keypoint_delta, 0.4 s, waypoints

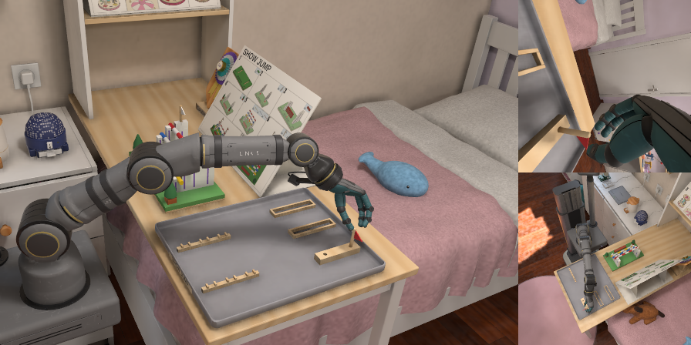R 266 708 980, 27 84 -48, 88 -2 47, 19, tips 13 23 105, 20 55 105, 6 55 105. Base. Camera 796, 4 52 86, 100 -7 0

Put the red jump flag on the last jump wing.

R506526491502500501495501496t500501500i500500500m500500500 B500500500
